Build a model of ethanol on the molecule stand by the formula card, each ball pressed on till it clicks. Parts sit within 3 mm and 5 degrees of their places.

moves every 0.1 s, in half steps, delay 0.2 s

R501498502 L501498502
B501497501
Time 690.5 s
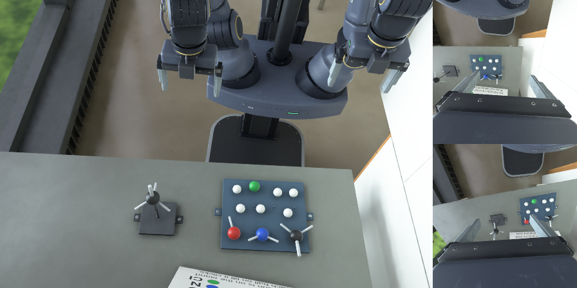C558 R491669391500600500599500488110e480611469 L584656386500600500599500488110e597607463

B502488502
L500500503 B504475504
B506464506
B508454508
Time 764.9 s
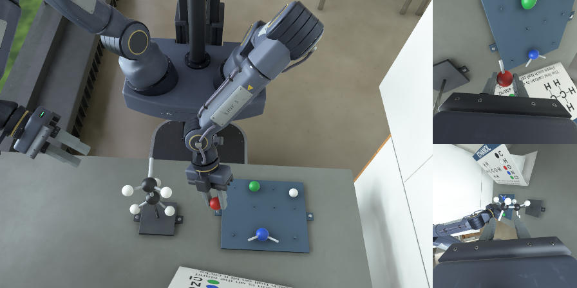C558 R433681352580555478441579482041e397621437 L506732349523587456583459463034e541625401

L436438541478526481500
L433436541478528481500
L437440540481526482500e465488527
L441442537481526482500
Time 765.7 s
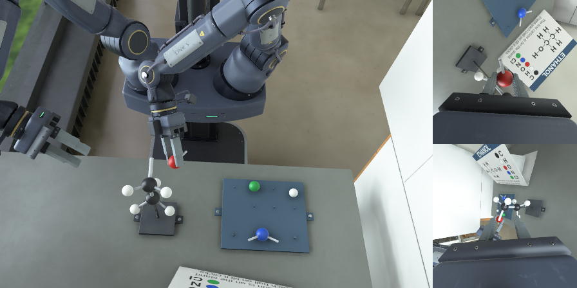C558 R433682352580555478441579482041e397621437 L479707365520562424549427452034e524618415

L468466514478528481500
L476474508480526480500
L482482503481526482500
L488488497480526483500
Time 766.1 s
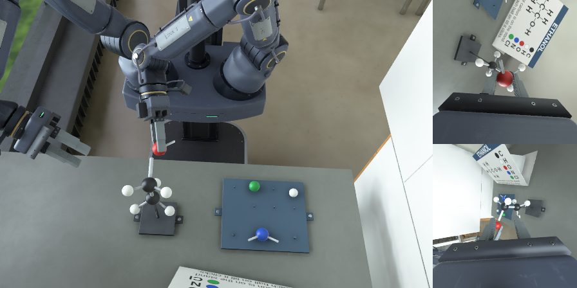C558 R433682352580555478441579482041e397621437 L470699369510548413529415456034e520616419

L492494493482524486500
L496496495487518490500
L499498496492510493500
hold
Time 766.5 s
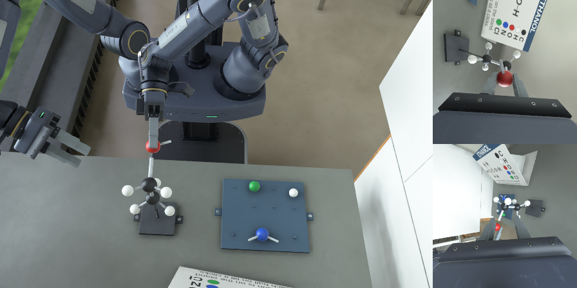C558 R433682352580555478441579482041e397621437 L468697367499535406511407465034e518617420

hold
L504498502500500500500
hold
L503500500
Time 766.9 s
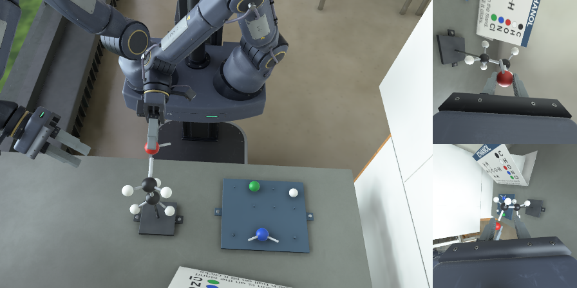C558 R433682352580555478441579482041e397621437 L467697367497533406508406467034e518617420

L502502496
L503504490
L503504488
L504504485
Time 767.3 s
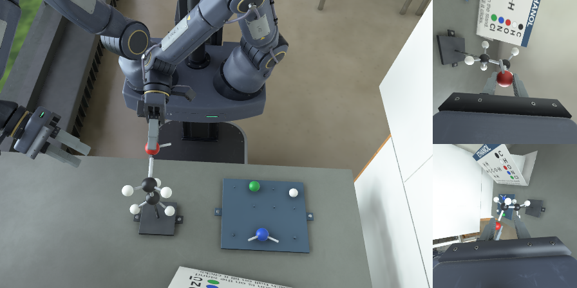C558 R433682352580555478441579482041e397621437 L467698366497533406508406466034e518617419

L502504483
L503506480
L503506480
L503506480
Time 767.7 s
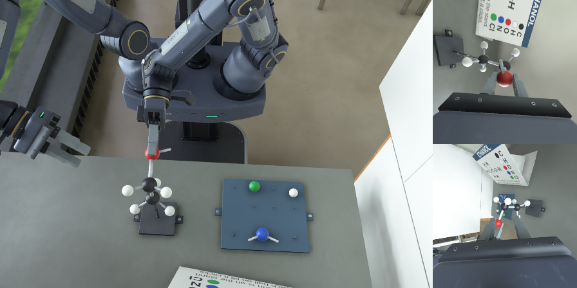C558 R433682352580555478441579482041e397621437 L468699362497534406508406466034e518618417

L503506480
hold
hold
L504500495
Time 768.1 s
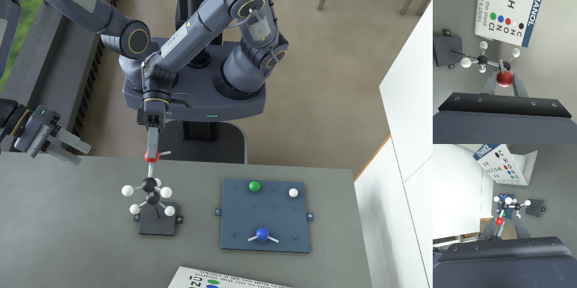C558 R433681352580555477441579482041e397621437 L467699362497533406508406467034e518619417

L503496508
L504496509
L504496509
hold
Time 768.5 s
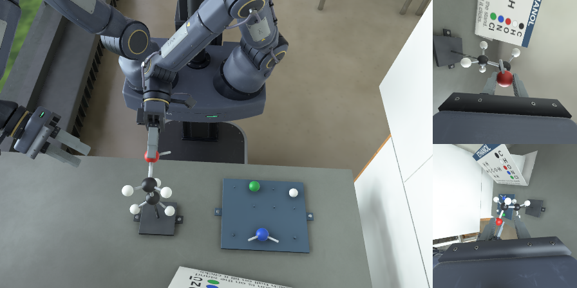C558 R433682351580555478441579482041e397621437 L467699362497533406508406467034e518618417

hold
L503496508500498500518
hold
hold
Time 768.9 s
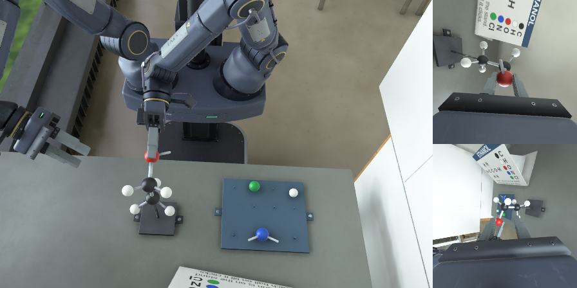C558 R433682351580555478441579482041e397621437 L467699362497533406508406467034e518618417

hold
hold
hold
hold
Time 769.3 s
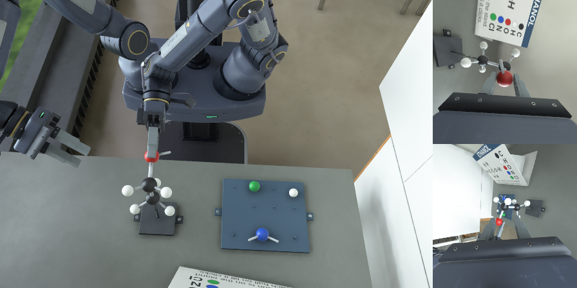C558 R433681352580555478441579482041e397621438 L468699362498533406508406467051e518618417

hold
L502498503
L502498503
hold
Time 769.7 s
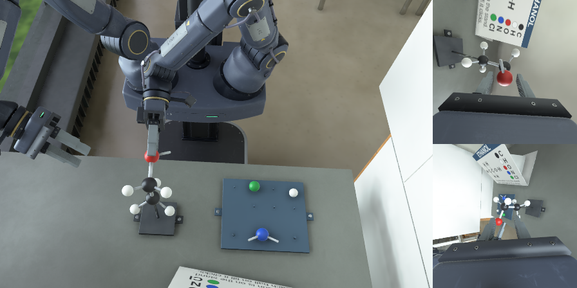C558 R433682352580555478441579482041e397621437 L468699363498533406508406467052e518618417

hold
L503498508504498499500
L506496515507496500500
L511496522514490499500
L519498528522484496488
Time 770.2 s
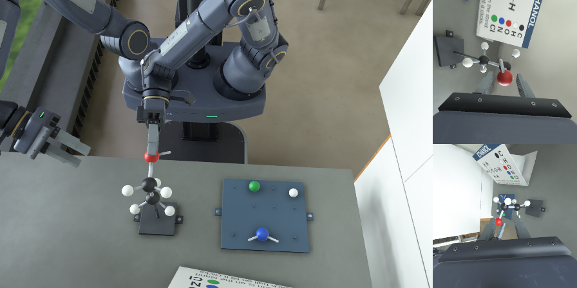C558 R433682352580555478441579482041e397621437 L468698364499536407508407464052e519617418

L530500530528480497500
L541506527529480495500
L552512523531480494500
L562518519532478496500
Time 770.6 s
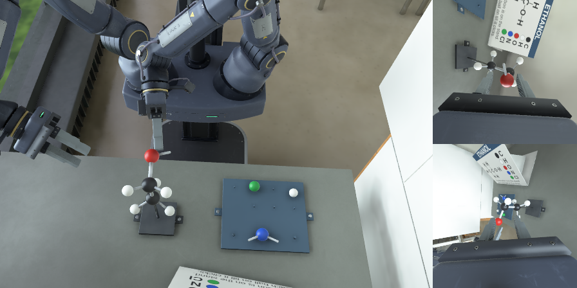C558 R433681352580555478441579482041e397621437 L474699370512552416512415449040e524615420

L575524513530478497500
L587530509529478495500
L595536506529478495500
L598540504531478494500
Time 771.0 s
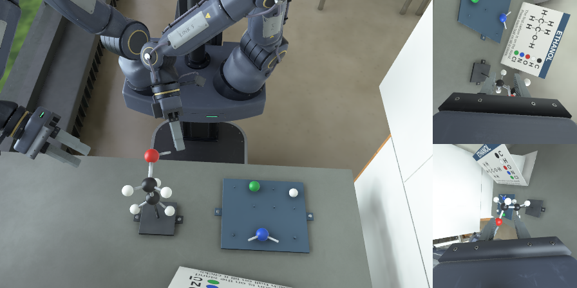C558 R433682352580555478441579482041e397621437 L489704372526569432518428433040e533614420

L600542500529480495500
L603544497528480497500
L602544496528480497500
L602546493526480495500
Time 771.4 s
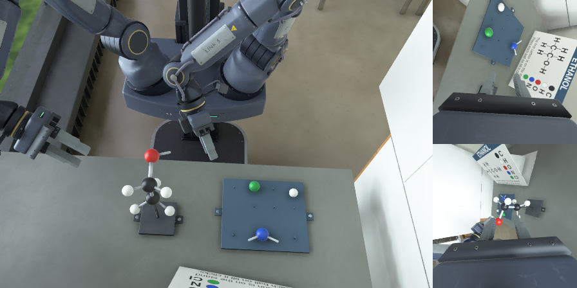C558 R433682352580555478441579482041e397621437 L510713372537581454527443423040e544614418

L601546491526482495500e541518474
L598546491526482498500
L596546488525480496500
L596548488526480495500
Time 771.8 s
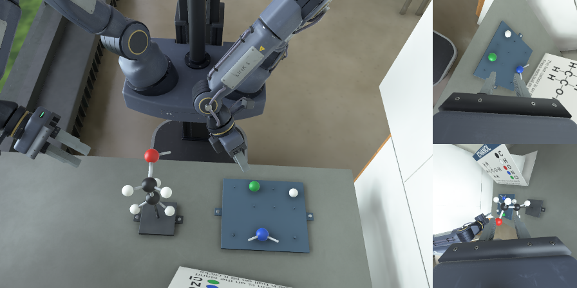C558 R433682352580555478441579482041e397621437 L531723370544587476537458417040e552617413

L592548488529480495500
L587546489529480495500
L578546491529480495500
L568542494529480495500
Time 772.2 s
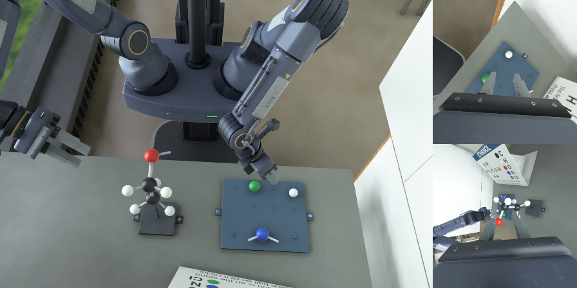C558 R433681352580555477441579482041e397621437 L550734368548587502549475417040e558624405

L556540495529478495500
L548538497529478495500
L536534501526480495500
L524528505523484498500
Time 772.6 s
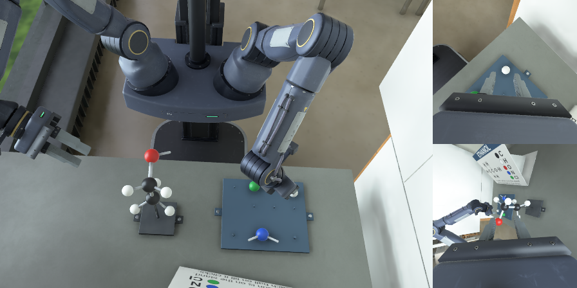C558 R433681352580555477441579482041e397621437 L563743366549583529561491422040e561635393

L516520505516488498500
L510512503509494498500
hold
L501502502
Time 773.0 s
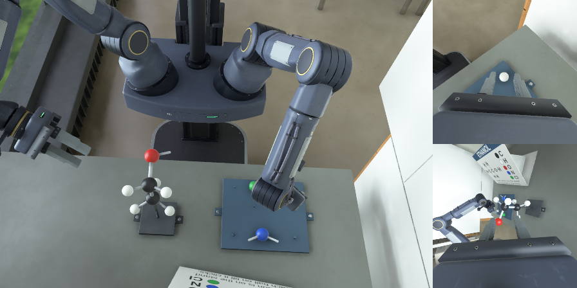C558 R433681352580555478441579482041e397621438 L567748367547577543568500427040e561643388

hold
hold
L502508503
L505520506
L508532511
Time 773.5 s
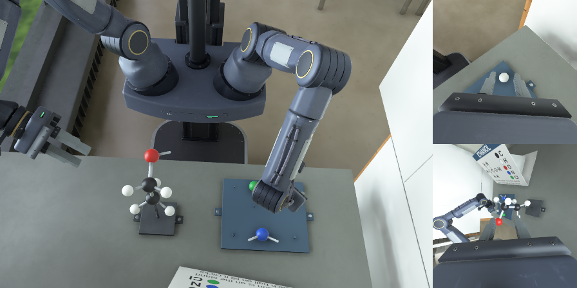C558 R433681352580555478441579482041e397621438 L567748367547577544568500427040e561644387

L508536511
L507528510
L505516506
hold
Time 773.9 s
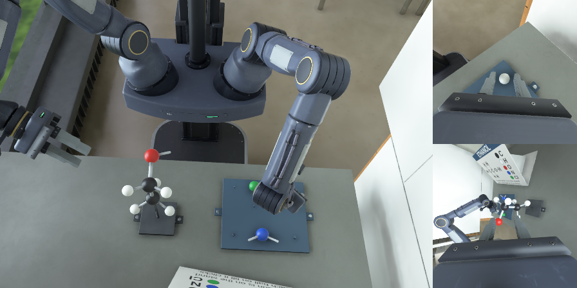C558 R433682352580555478441579482041e397621437 L568755368547577544568500427040e562647385

hold
L501498502500500500460
hold
hold
hold
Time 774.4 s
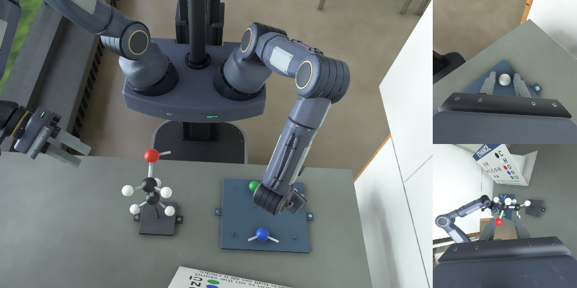C558 R433681352580555478441579482041e397621438 L569756369547577544568500427040e562648385

hold
hold
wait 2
L500494500497500502500
L498488501495502506500
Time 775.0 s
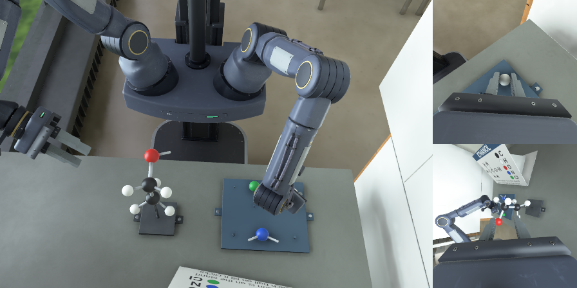C558 R433681352580555478441579482041e397621437 L569756369547577544568500427024e562648385

L494480502488504514500
L490474500483506520500
L483470500479508526500e537452549
L474468499476510528500e538452557
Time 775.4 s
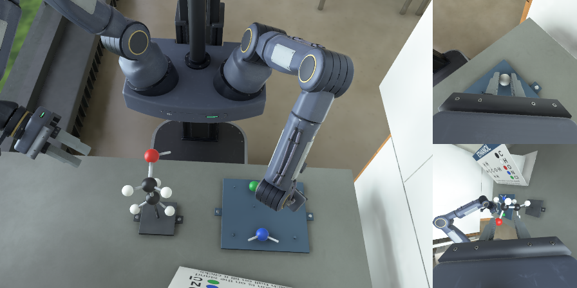C558 R433681352580555478441579482041e397621437 L568753369542583538567500425024e565641390

L463464498476510528500
L453462501476508528500
L443460501476508528500
L433456501477508530500
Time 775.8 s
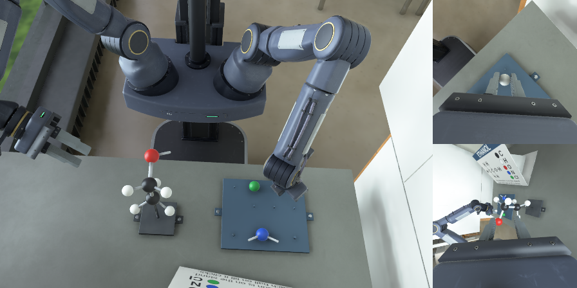C558 R433681352580555478441579482041e397621437 L561747368527594520561500421024e571631402

L424454502477508530500
L418452504477510530500
L411448505476510528500
L406446506476508528500
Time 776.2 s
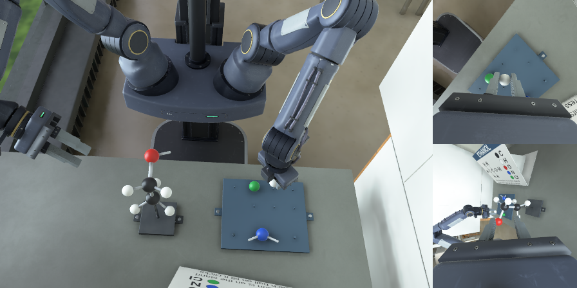C558 R433682352580555478441579482041e397621437 L546737368507600502556498417024e573623415

L402446506477508530500
L403446508477510530500
L403446508477510530500
L405446507477510530500
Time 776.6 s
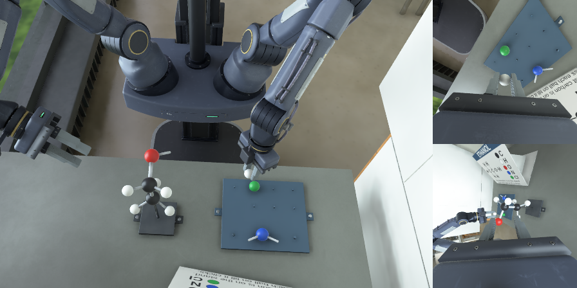C558 R433681352580555478441579482041e397621437 L526726369486598485551494414024e573617425

L409450509477510530500
L415452507475508529500
L422456506475508529500
L430460507477510530500
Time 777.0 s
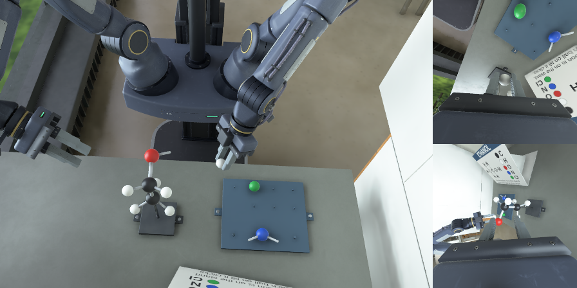C558 R433682352580555478441579482041e397621437 L507715370465589470547489412024e571615431

L439468506477510530500
L450472503476510528500
L458476501476510528500
L466482501476508528500
